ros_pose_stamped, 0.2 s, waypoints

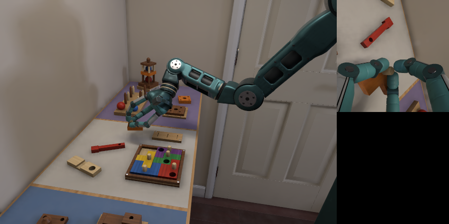R 457 411 78, 28 78 -56, 91 -2 42, 10, tips 0 -16 152, 9 5 150, -13 7 152. Base. Camera -198 695 477, 74 -49 -45, -54 -84 4
pose: {position: {x: 0.4570, y: 0.4112, z: 0.0785}, orientation: {x: -0.564, y: -0.682, z: -0.438, w: 0.160}}
gripper: {position: 0.0105}
thumb: {thumb_x: 0.0000, thumb_y: -0.0155, thumb_z: 0.1520}
index: {index_x: 0.0091, index_y: 0.0052, index_z: 0.1500}
middle: {middle_x: -0.0127, middle_y: 0.0073, middle_z: 0.1519}
base: {forward: 0.0000, left: 0.0000, turn_left: 0.000}

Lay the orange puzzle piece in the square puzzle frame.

pose: {position: {x: 0.4499, y: 0.4110, z: 0.0848}, orientation: {x: -0.610, y: -0.640, z: -0.449, w: 0.129}}
gripper: {position: 0.0000}
thumb: {thumb_x: 0.0000, thumb_y: -0.0122, thumb_z: 0.1504}
index: {index_x: 0.0096, index_y: 0.0050, index_z: 0.1502}
middle: {middle_x: -0.0088, middle_y: 0.0051, middle_z: 0.1498}
base: {forward: 0.0006, left: 0.0000, turn_left: -0.001}
